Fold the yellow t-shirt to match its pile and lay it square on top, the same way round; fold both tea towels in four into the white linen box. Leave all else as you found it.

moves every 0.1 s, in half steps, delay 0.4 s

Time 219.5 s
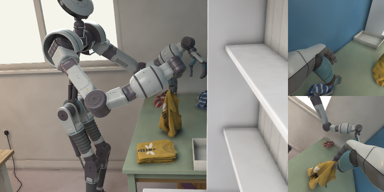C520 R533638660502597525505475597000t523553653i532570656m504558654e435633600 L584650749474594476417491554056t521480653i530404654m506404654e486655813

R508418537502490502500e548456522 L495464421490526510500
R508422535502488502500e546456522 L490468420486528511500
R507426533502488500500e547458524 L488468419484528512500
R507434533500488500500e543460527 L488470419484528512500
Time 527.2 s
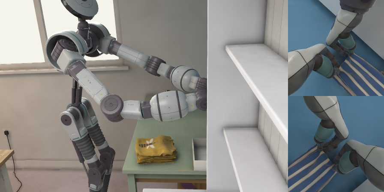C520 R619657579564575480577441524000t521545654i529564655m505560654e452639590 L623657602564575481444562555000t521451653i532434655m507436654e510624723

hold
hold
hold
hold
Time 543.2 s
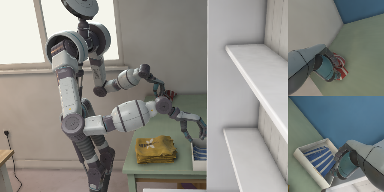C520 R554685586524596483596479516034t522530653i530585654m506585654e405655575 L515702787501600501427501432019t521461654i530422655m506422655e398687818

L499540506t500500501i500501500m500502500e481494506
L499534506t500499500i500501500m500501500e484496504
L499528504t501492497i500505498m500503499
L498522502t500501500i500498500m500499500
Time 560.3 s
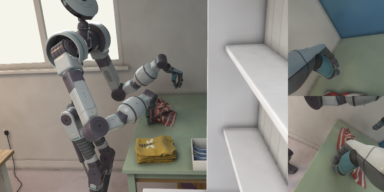C520 R495719711493600498522503597007t522545653i530572655m506572655e422672602 L552681783506600504423507436006t522455653i530429655m506429654e437691798

Rm501500501
hold
R500500498t500497500i500503500m501504501 L494502501500498500500t500503500i500497500m500497500
R500490498500498500500t500494500i500506500m500508501 L477506509500494502500t500506500i500494500m500494500
R500478498t500491500i500509500m500513500 L461508517500488502500t500509500i500491500m500491500e473506506
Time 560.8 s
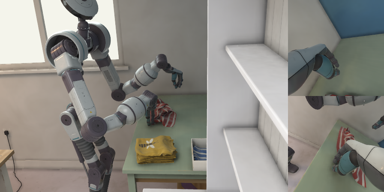C520 R495719709493600498522503597006t522545653i530572655m506571654e421672601 L552681783506600504423507436006t522455653i530429655m506429654e437691798

R502470498502498498500t500489500i500510500m500512499 L450512524498482502500t500511500i500490500m500490500e462508504
R503470497502496498500t500490500i500510500m500509499 L443514527498480502500t500512500i500489500m500489500
R507472496502494498500i500506500m500504500 L439518528500480502500
R510478498500494498500 L436520527500480502500
R510482500500494498500 L438522526500480502500
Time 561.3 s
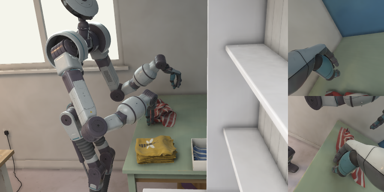C520 R495716709493600499521503598022t522538653i530579654m506581655e422671600 L546682786505600504427506432021t522462653i530421654m506421654e432692798

R513482501501492496500 L439522530500480502500e444506498
R515484501501492496500 L437524531498480502500e442504499
R516486500502492498500 L437526529498480502500e442504497
R516486500502492498500 L438526526500480502500e441502493
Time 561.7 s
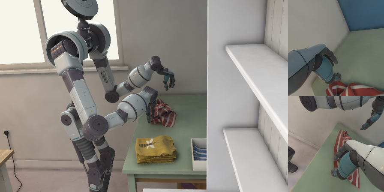C520 R496711708495600499517502598037t521530653i530586655m506587654e425669599 L533686792503600504438505422040t522472653i530412654m506412654e419695797

R516488500502492498500 L441528528500480502500e439500491
R518488500502490498500 L443530527500482502500e438498489
R516494500502490500500 L444532525500484502500e438498489
R517496502502492500500 L450530524500484502500e444498490
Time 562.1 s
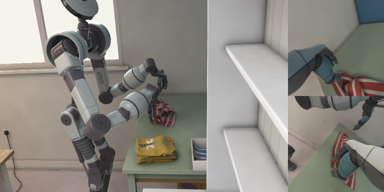C520 R500707708498600500511500599037t521530653i530586655m506587655e428668599 L520691798502600503450504414040t522472653i530412654m506412654e406695796

R517494502502494500500 L459526517500486500500e455496490
R515496501502494500500 L468522513500490500500
R508500500 L477518509500494502500
R504500501500498498500 L489508507
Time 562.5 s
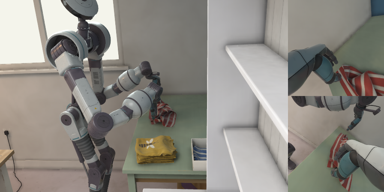C520 R503705708499600501505499600037t521529653i530586655m506587655e432666600 L508697803501600503461503408040t522472653i530412654m506412654e393695794

hold
R500500500 L500500500
hold
R498502502502500502500 L500502500500498500500
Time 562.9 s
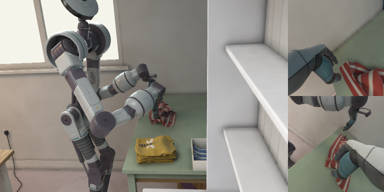C520 R506705709499600502501498600037t521529653i530586655m506587655e434666601 L502701806501600502467503406040t522472653i530412654m506412654e387694793

R494506512504498501500 L502508502
R492510520506498501500 L506516501500496500500
R490516527510498500500 L507524503500496500500
R488520529512498499500 L507528503500496500500
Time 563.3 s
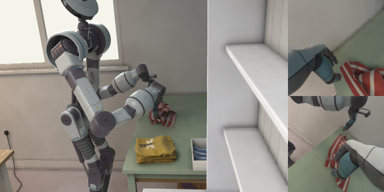C520 R506705709500600502501498600037t521529653i530586655m506587655e434666601 L502702806500600503468503405040t522472653i530412654m506412654e387694793

R486526528515498501500 L507534503500494500500
R488528521515496501500 L507538503500494498500
R493532514513498501500 L506538501e491500496
R494530510510500500500 L504536501502498500500
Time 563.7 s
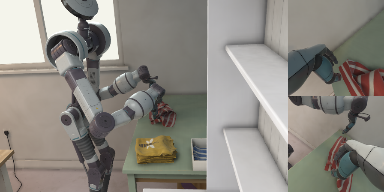C520 R504708714500600509499491600037t521529653i530586655m506587655e431669603 L503706807500600503470503405040t522472653i530412654m506412654e387695791

R495526505508500500500 L502530502
R498520502 L500522502
R498518500504500499500 L500516500
R498512500 L500514500
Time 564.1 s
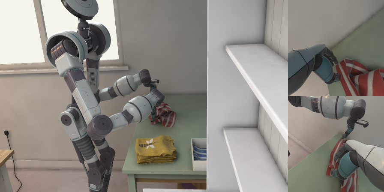C520 R502714718499598518498482598037t521529653i530586655m506587655e427673605 L505714807500600503473503404040t522472653i530412654m506412654e386695789

L500508500
hold
hold
hold
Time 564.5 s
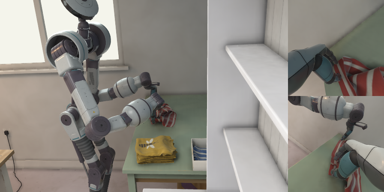C520 R501718719499598521498479598037t521529653i530586655m506587655e425674606 L505718807501600503473503404040t522472653i530412654m506412654e385695788

R500502500 L500502500
R500504502 L500504500
R498504502 L500506500
L500506500
R500504500 L500506500
R500506500 L500504500
